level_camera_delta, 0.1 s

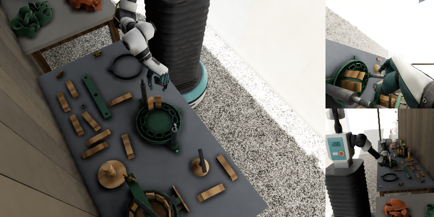R -29 887 592, -7 85 -53, 99 0 -13, 22, tips 15 21 124, 15 73 126, 6 43 73, -10 40 65, -21 39 59. Base. Camera 1104, -1 87 48, 100 1 0

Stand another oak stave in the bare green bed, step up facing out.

R479503484515514498500t500500500i500500500m500500500r500500500l501500501 B500500500
